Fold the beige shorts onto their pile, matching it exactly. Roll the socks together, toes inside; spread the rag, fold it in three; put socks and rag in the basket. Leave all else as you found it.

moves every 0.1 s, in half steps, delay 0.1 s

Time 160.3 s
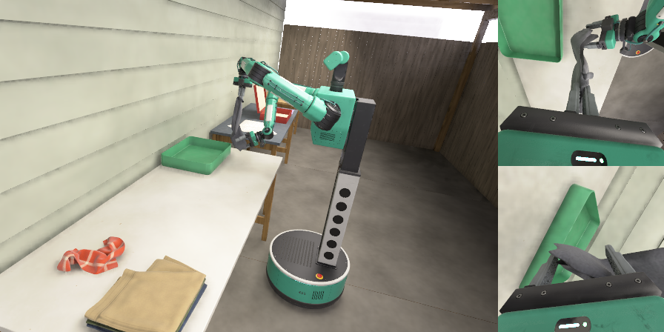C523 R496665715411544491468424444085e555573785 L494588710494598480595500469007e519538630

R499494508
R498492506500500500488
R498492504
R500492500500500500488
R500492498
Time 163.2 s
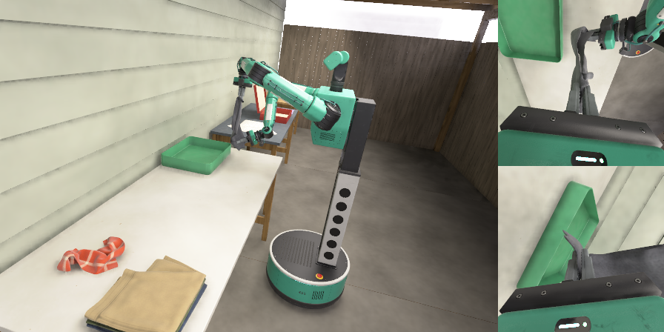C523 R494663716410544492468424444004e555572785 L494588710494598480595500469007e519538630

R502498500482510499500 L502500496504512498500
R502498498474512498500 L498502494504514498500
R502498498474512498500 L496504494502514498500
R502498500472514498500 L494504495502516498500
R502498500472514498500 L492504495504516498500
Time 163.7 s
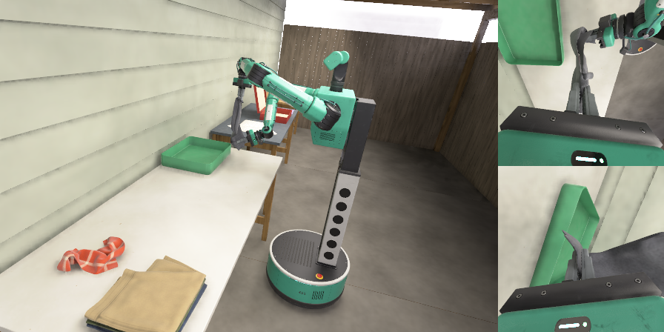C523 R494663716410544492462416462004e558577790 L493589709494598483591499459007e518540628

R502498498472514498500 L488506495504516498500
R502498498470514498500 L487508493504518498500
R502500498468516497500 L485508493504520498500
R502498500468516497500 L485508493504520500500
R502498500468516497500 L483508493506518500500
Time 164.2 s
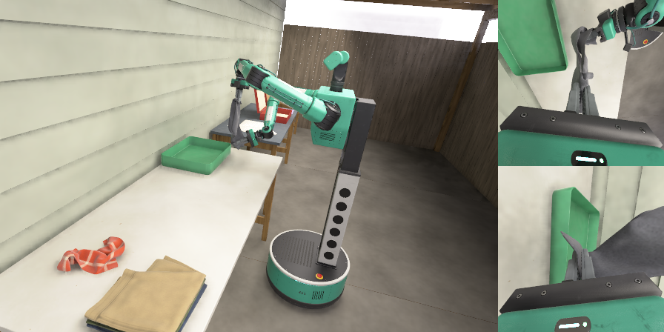C523 R494663716410544492457410492004e562585795 L489591708493599487583498444007e516543625

R502498500468516499500 L483510493506518498500
R502498498468516499500 L483512493504520498500e494514495
R502498498466516499500 L483512493504520498500e496510494
R502498500466516497500 L483512493504520498500
R502498500466516497500 L483514493506520498500
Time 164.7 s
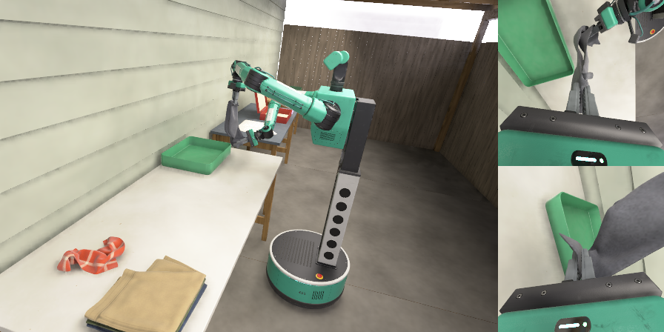C523 R494663716410544492456414525004e566593799 L484594706494600492572499431006e515546622

R502496498466516497500 L486516495506522498500
R502498498466518499500 L486516495504522498500
R502498498466518499500 L488514495504520500500
R502498500466516497500 L488514495506520500500
R502498500466516497500 L490514495506520498500
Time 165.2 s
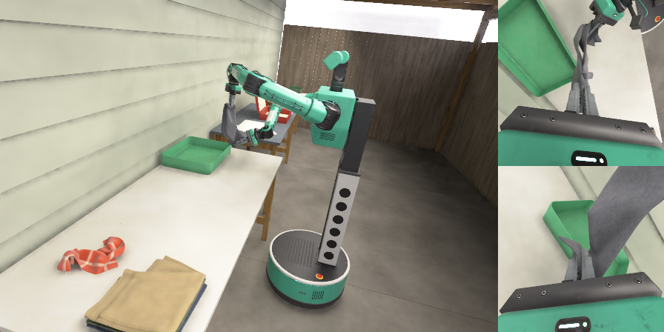C523 R494663716410544493460428557004e570601802 L480599705494600498558501419006e513551619

R502498498466516499500 L492514495506520498500
R502498498468516499500 L494512497506520498500
R502498500468516497500 L494512497504520498500
R502498500468516497500 L496510496504520498500
R502498500468516499500 L500508496506518500500
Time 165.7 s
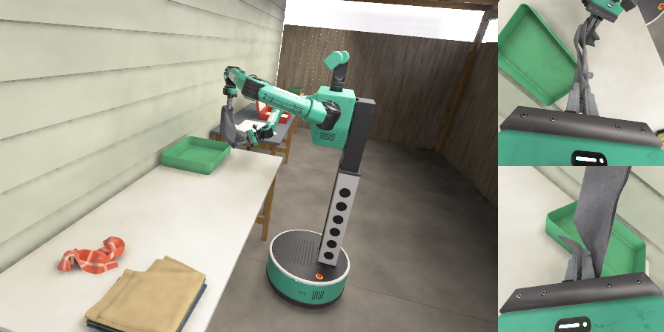C523 R494663716411544492468451581004e575609804 L477603705497600503542504409006e512555616

R504498498468516499500 L504508496506518500500
R504498498470514498500 L506506496504518498500
R502498498470514498500 L506504498504518498500
R502500500472514498500 L504504500506516498500e500506494
R502498500472514498500 L506504498506516500500
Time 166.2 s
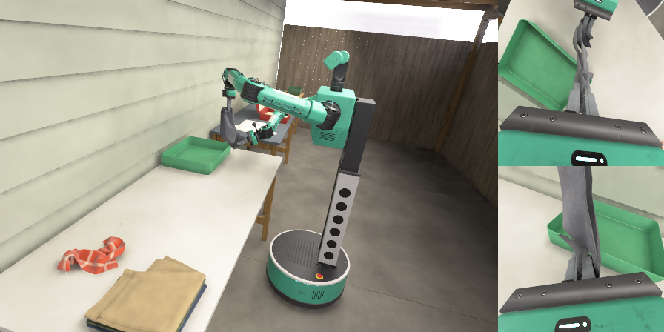C523 R494663716410544492480476595004e579616804 L477605704500600508527507404006e511558613

R502498500474514498500 L506504496504516500500
R502498498474512498500 L506504498504516498500
R502498498476512498500 L504504500504514498500
R502498500
L504498498
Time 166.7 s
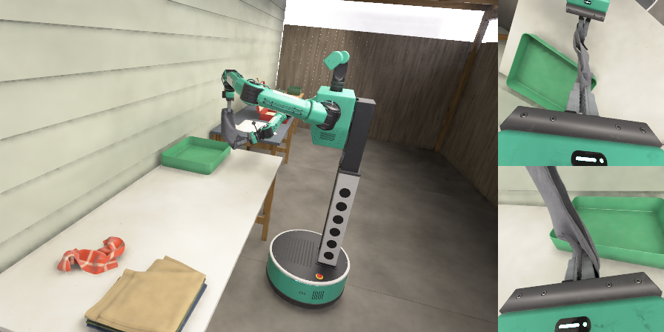C523 R494663716410544492491499600004e582621804 L478606704502599511515511402006e511559612

R502498500498500500500
hold
hold
L502498500
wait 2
L504498502
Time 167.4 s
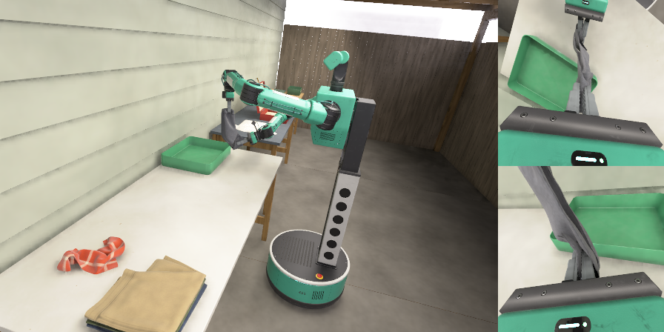C523 R494663716410544492491500600004e582622804 L478606704502599511515511402006e511559612

hold
hold
L502498498
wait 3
L504494498
L506490498500502502500
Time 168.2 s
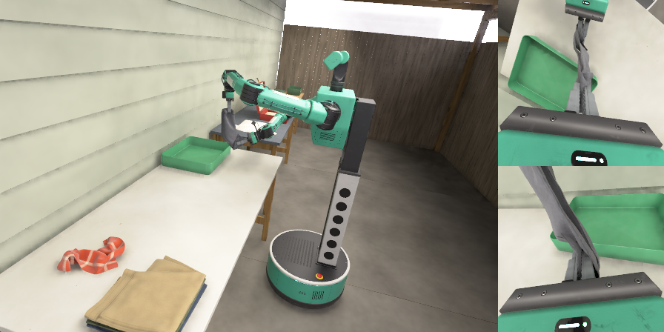C523 R494663716410544492491500600004e582622804 L478606704502599511515511402006e511559612

L508486497
L510486497500500504500
L510484497
L510482497498500504500
L510480497
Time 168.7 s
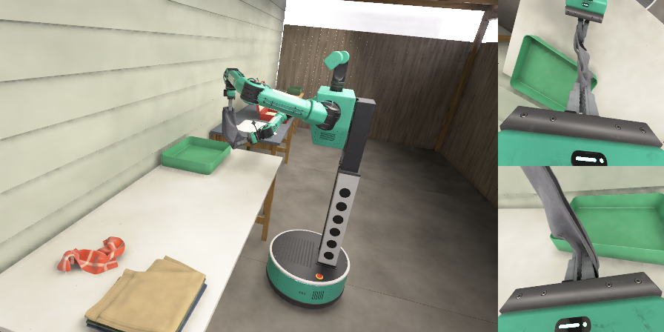C523 R494663716410544492491500600004e582622804 L480603704500599511514511402006e511557611

L512480499500500504500
L512480497500500504500
L510480497498500504500
L510482497
L510484497500502502500
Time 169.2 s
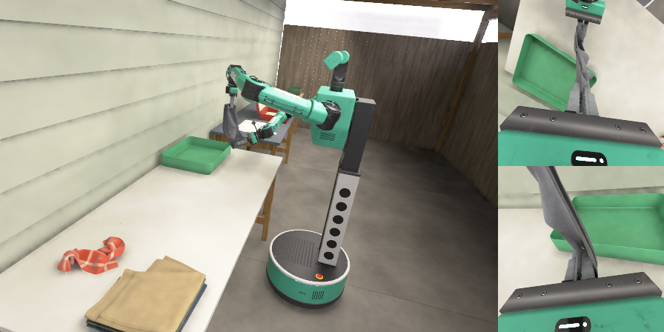C523 R494663716410544492491500600004e582621804 L482598703496599510514511402006e512554610

L508486497
L506488498500500502500
hold
L504496500500500502500
hold
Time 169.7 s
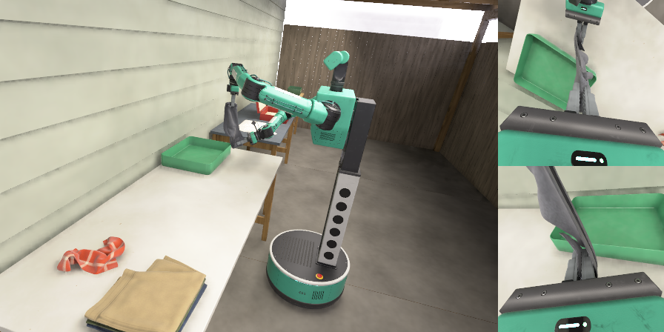C523 R494663716410544492491500600004e582621804 L483596703495599510514511402006e512554609

hold
L502496498
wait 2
R502498498492504499500 L504500498
R502498498482510499500 L506502496
R502500498476514498500 L506504496502498500500
R502500500474514498500 L507504493
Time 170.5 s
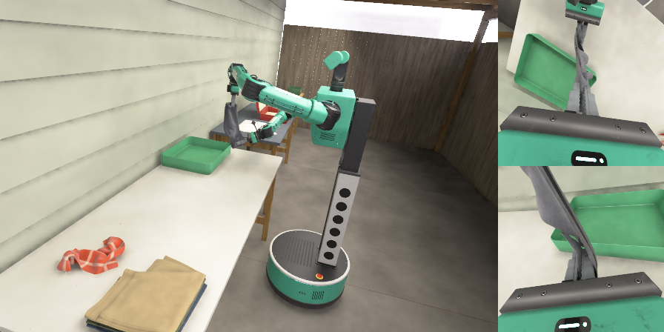C523 R494663716410544492495508600004e583624804 L483597703495599511514511402006e512554608

R502498500474512498500 L507504493502500498500
R502498500472514498500 L507504493502500498500
R502498500470514498500 L505506494
R502498500470514498500 L507506493502500500500
R502498500470514498500 L507506493504500500500e500502494
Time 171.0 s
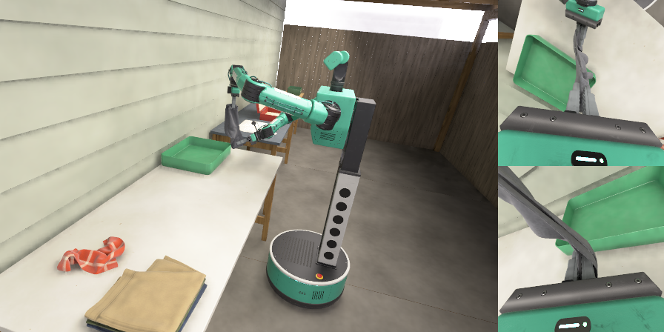C523 R494663716410544492508533594004e587630803 L484599701496599512515513402006e512556606

R502498498470516496500 L507506493
R504498498468516497500 L507508493502498500500
R502498498468516497500 L507508493502498500500
R502498500468516499500 L507508493504500498500
R502498500468516499500 L508506495
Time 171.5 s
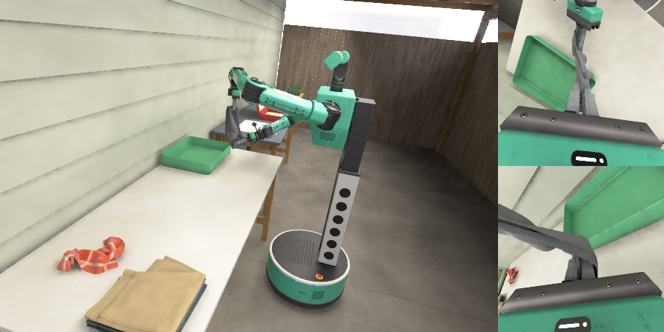C523 R494663716411544492521557579004e592637801 L485601700496599515516515403006e512556603

R502498500466516497500 L507508493502500500500
R502498500466516497500 L507506493502498500500
R502500500466518497500 L507506493
R502498498466518499500e513522487 L507506493504500500500
R502498498468516499500 L507506493504500500500
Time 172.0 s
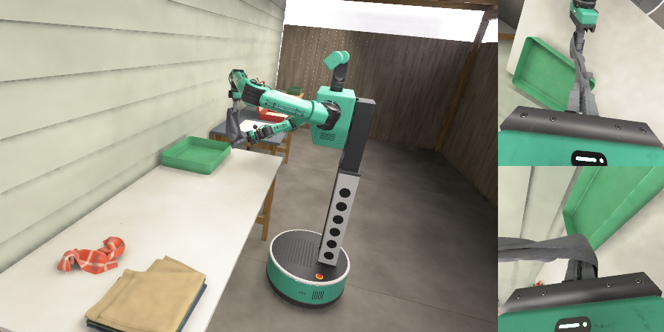C523 R494663716411544492534577554004e596643798 L487604699497599517517517403006e512558600

R502498498468516497500 L507504493
R502498500466516497500 L508504495502500498500
R504500502466516497500 L506506496
R502498500468516497500 L506506496504498500500
R502498498468516497500 L508506495504498500500
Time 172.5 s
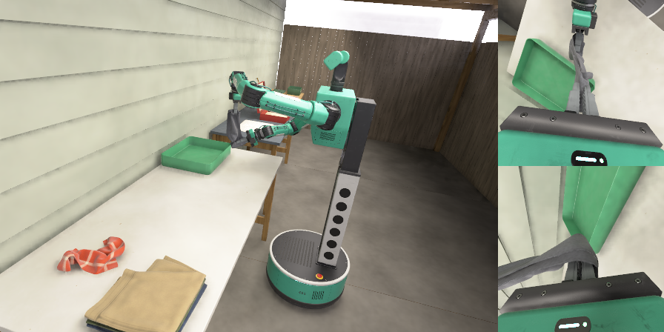C523 R495663716411544492541588523004e600649794 L488606698498598519518519403006e512560597

R502498498468516499500 L508506495
R502498500468516499500 L508506495502500498500
R502498500470516498500 L508506495
R502498500470516496500 L508506495504500500500
R502498500470516498500 L508508495
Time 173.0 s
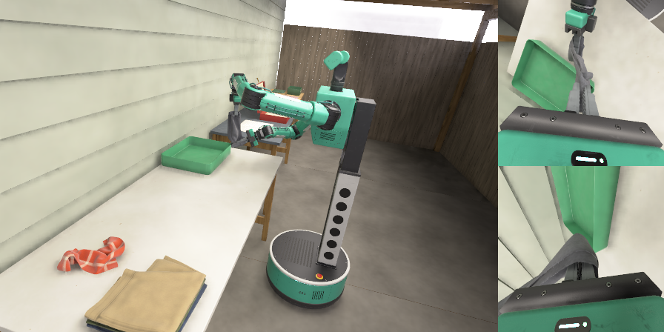C523 R494663716411544492545589491004e605656789 L489608697499598521519521404006e513562595

R502498500472514498500 L506506498502500500500
R502498500472514498500 L506506498502500500500
R502498500472512498500 L508506499
R502500500474512498500 L508506497502498498500
R502498500476512498500 L508506497
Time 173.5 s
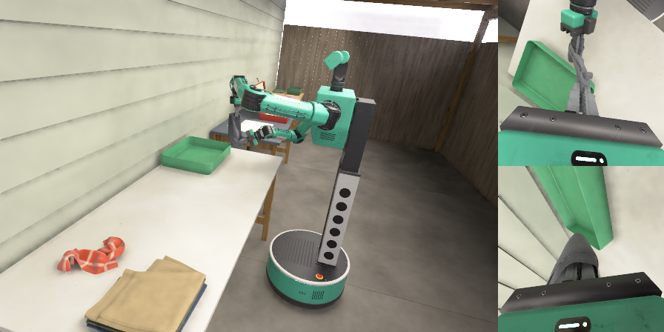C523 R494663716410544491544582463004e609661784 L490611696499597523519523405006e513564593

R502498500484508497500 L504502498502500500500
hold
hold
hold
L504498500
L504498500
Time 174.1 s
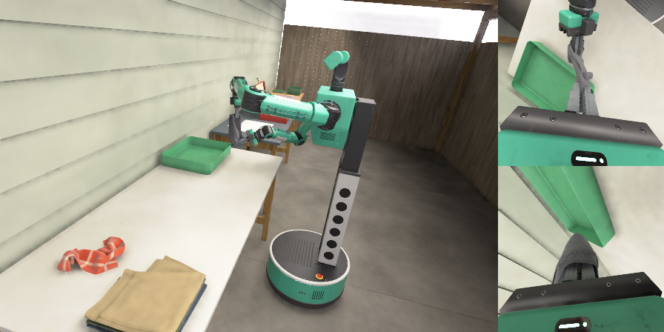C523 R494663716411544491543578454004e610662782 L491611696500597524520524405006e513564593

hold
R502498502
hold
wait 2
R502496500490506501500 L504500500502500500500
R502496500480512502500 L506504500504498500500
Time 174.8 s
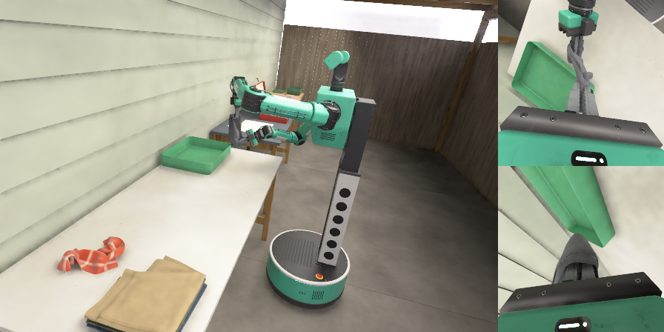C523 R494663716411544492543577453004e610663781 L491611696500597524520524405006e513564592

R504498498474514500500 L508506497
R504498498474514498500 L510504495502500500500
R502498498472514498500 L510504495502500500500
R500498500472514498500 L508506497504500500500
R502500500470514496500 L508506497504498500500
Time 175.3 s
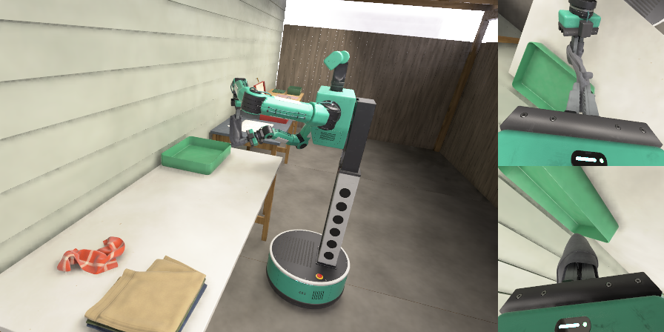C523 R494663716410543492536563432004e615668774 L492613695500596527521526406006e513566590

R502498502470514496500 L508504495
R502498500470514498500 L510504495502498500500
R502498500468516499500 L512506495504500500500
R504498500468516497500 L510506497504500500500
R502498500468516497500e509514467 L510504497504500500500
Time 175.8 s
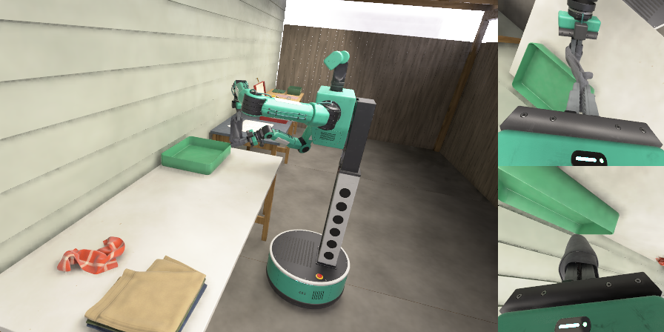C523 R494663716410543492527540413004e619672765 L494615694500596529522529407006e514568587

R502500500468516497500 L510506497504498500500e503500490
R502500502466518497500 L510506495e503500490
R502498502466518499500 L510504497504498500500
R502498500466516499500 L512506497
R502498500466516497500 L512508497504500500500
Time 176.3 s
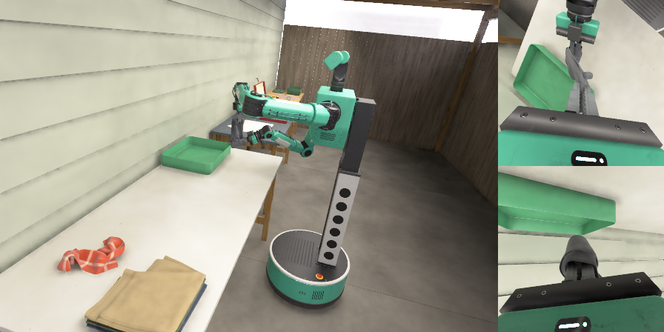C523 R494663716410543493514512402004e622676755 L496617693500595533524532408006e514569585

R502498502466516497500 L510508499504500500500
R502498502468518497500 L508506499504498500500
R502498500468516497500 L510506499
R502498500468516499500 L510506497502498500500
R502498502468516499500 L510506499504500500500
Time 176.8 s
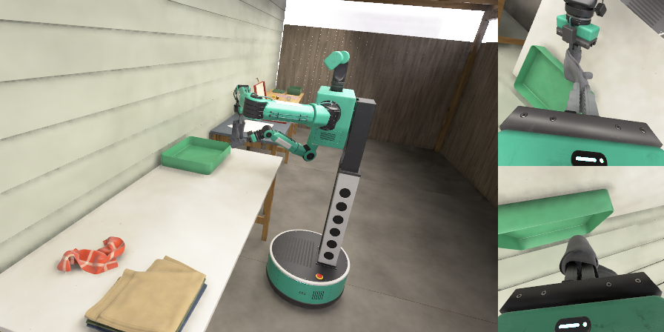C523 R494663716411544492499481402004e625678743 L498620693500594535525534409006e515571583

R502498502468516497500 L508506499504500500500
R502498500468516497500 L508504497504498500500
R502498500470514498500 L506506498
R502498502472514498500 L506504500502500500500
R504498502472514498500 L506504500502500500500
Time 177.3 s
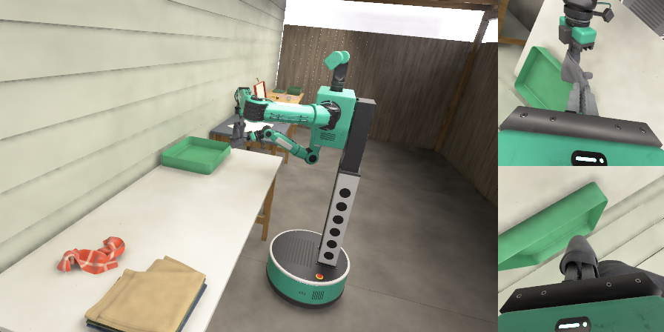C523 R494663716410544492486455412004e627679731 L499622692500593538526536411006e516572581

R504498502472514498500 L506504500504498500500
R502498502474512498500 L506504498
R502498502478512498500 L506502500
R502500502486508499500 L506500502502500500500
L504498502
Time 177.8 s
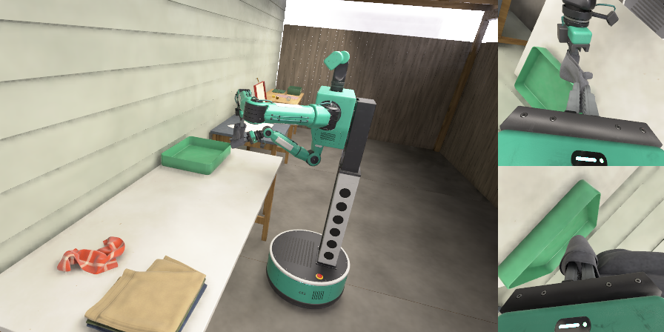C523 R495663716411544493475437426004e629678722 L500623692499592539527538412006e516574579

R502498502
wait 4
L504496502
hold
hold
hold
R502500502490504499500e493502517 L506504498502500502500
R502500502480508500500e494502523 L508510495504498502500
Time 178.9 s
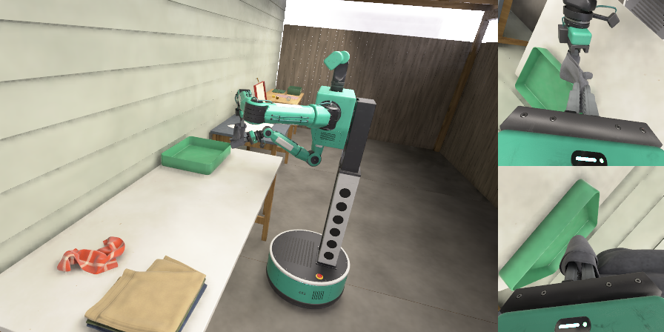C523 R495663716410544493475436427004e628678723 L500623692500592540527539412006e516574578

R502498502476510498500 L509514493506498500500
R502498502476510498500e496498500 L507514493508498497500
R502498500474512498500e497500506 L507514491510498497500
R502500502474512498500 L507514491510498497500
R502500502472514498500e497500492 L508516495510498499500
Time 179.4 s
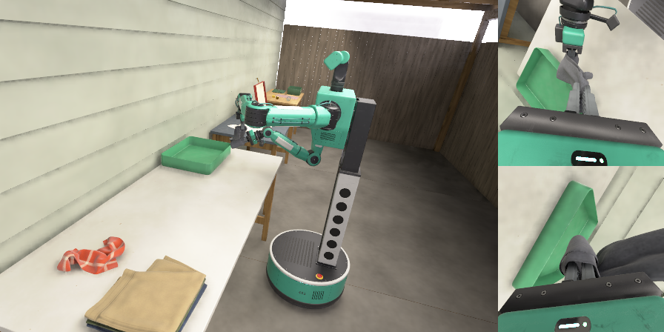C523 R494663716410544492467423445004e628678723 L501628690500589546529544415006e519578573

R502498502472514498500e496500502 L506516496510498499500
R502498502472514498500e495500508 L508520495510498497500
R502498502472512498500e497500506 L506520498510498497500
R502498502470514498500e497498490 L506520498510496497500
R502498502470514496500e497498488 L506520498510496499500
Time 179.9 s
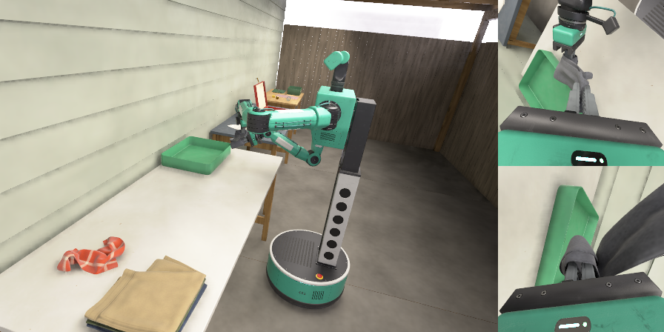C523 R494663716410544492460413471004e629678723 L502633688500584554532551420006e521584568

R504498500470514496500e498498496 L506520500510498499500
R502498502470514498500e496500504 L504522500510498497490
R502498502468516499500e496500504 L504522502510498497500
R502498502468516497500e496500504 L504522504512498499500
R502498502468516497500e496500504 L504520504512498499500
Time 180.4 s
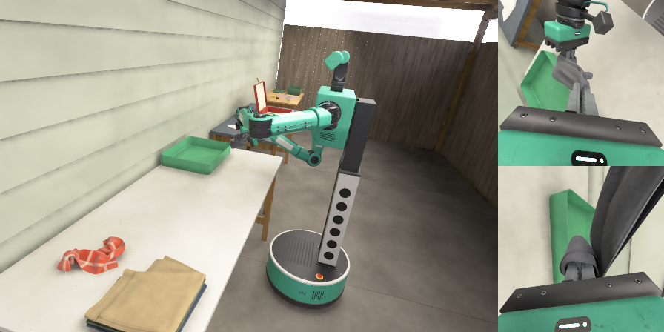C523 R494663716410544492456410502004e628678723 L503639688501579561534557425006e523589565

R502498502468514499500e496500504 L504520502512498499500
R502498502468514499500e496500502 L504520502510498499500
R504498502468516497500e496500502 L504520504510496499500
R502498502468516497500e496500504 L505520508512496497500
R502498502468516497500e496500504 L505520508512498497500
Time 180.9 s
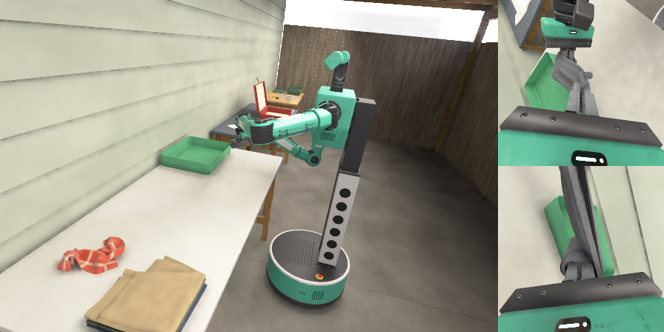C523 R494663716410544492456416533004e628678723 L503645689500573569537564432006e526594562

R502498502470514498500e496500500 L505518508512498499500
R502498502470514498500e499498486 L505518510512498499500
R504498500468516497500e499498486 L505518510512498499500
R504498500468516497500e498498494 L503516510512498499500
R502498502470514498500e496500502 L505514512510498499500
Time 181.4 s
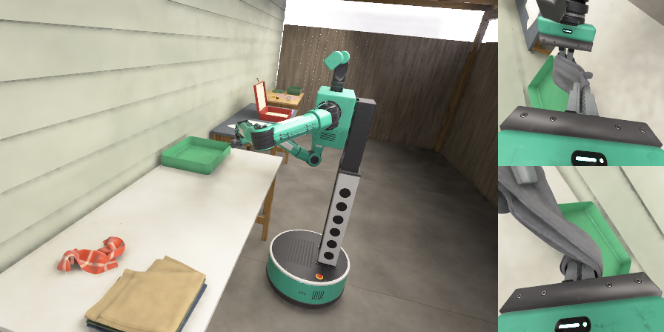C523 R494663716410544492461431561004e629678722 L503651691500565576539570440006e528600561

R502498502470514498500e496500504 L505514514510498499500
R502498502470514496500e495500506 L507514513510498499500
R502498502472514496500e495500508 L507510511512498499500
R502498502472514498500e496500504 L507510511512498499500
R502498502472514498500e499498492 L507510511510496499500
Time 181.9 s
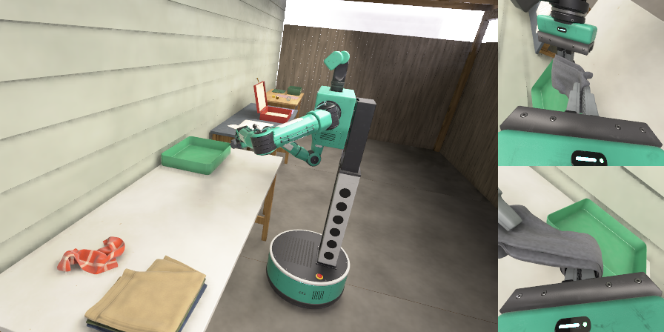C523 R494663716410544492469451581004e628678723 L504654694500558582541575447006e529605561

R502498500474514498500e497498492 L507508511510498499500
R502498500474512498500e496500500 L507508509510498499500
R502498502474512498500e497502506 L507508509510498499500
R502498502476512498500e498500496 L507506509508498501500
R504498502476512498500e498498498 L507504511508498499500
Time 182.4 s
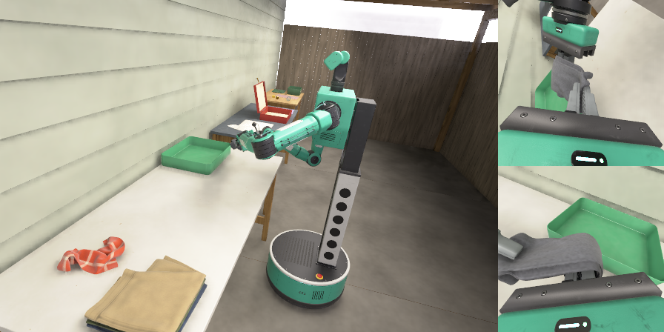C523 R494663716410543492478473594004e628678722 L505657696499550586542578455006e530609562

R504498502478510498500e497500506 L505504510508498499500
R502498502486506499500 L505502508
hold
hold
hold
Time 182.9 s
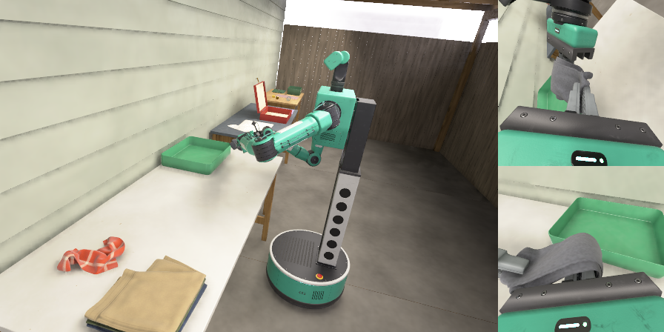C523 R494663716410543492484485597004e628678723 L506658697498547588543580458006e531611562

hold
L504502502504500500500
L504506502506500500500
L506512505506498502500
L505514510506496502500
L505518516508496501500
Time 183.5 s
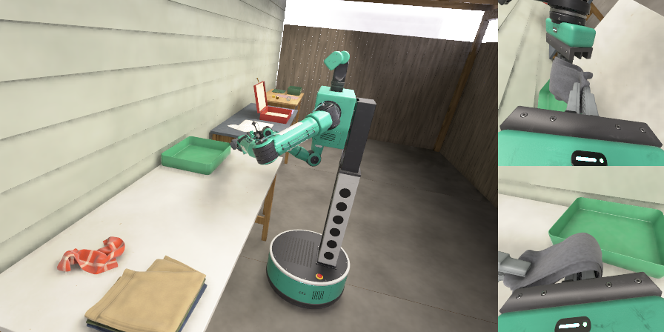C523 R494663716410543492483484597004e628678723 L506661698498543590543582462006e532615562

L503518518510496501500
L504516522510496501500
L502514522510494501500
L502512524510494501500
L500508524510494501500
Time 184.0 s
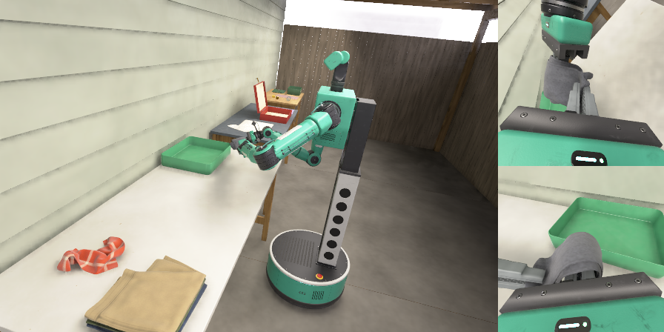C523 R494663716410543492483484597004e628678723 L506665703494535593544585471005e535624566

L500506522508496501500
L498502520508496501500
L499502518506496502500
L499500512504496502510
L501498508502498500507
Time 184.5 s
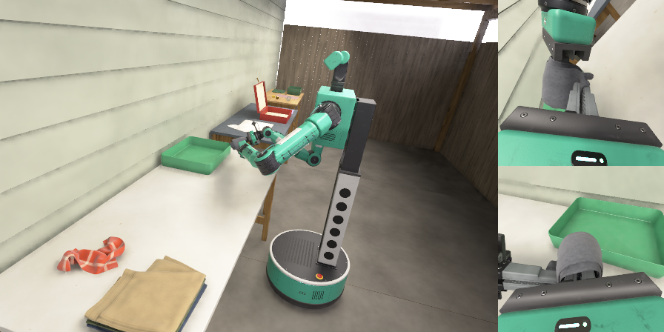C523 R494663716410543492484484597004e628678723 L505667708490530595544587477008e536630569

L502498504
hold
hold
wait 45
L504498502500500500514
hold
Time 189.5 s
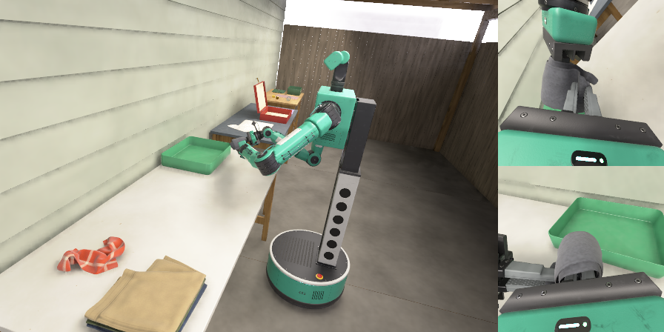C523 R494663716410543492483484597004e628678723 L505667708490529595544587478016e537631569

hold
hold
hold
hold
hold
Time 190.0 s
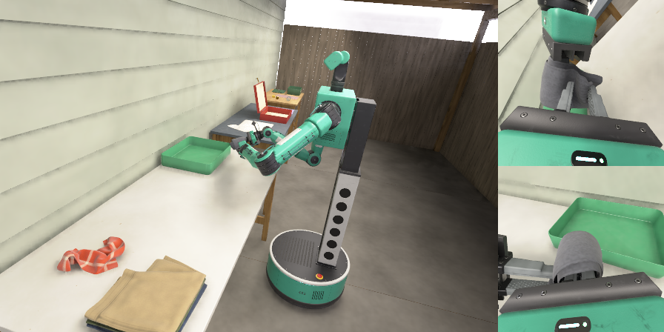C523 R494663716410543492484484597004e628678723 L505667708490529595544587478026e537631569

hold
hold
hold
hold
hold
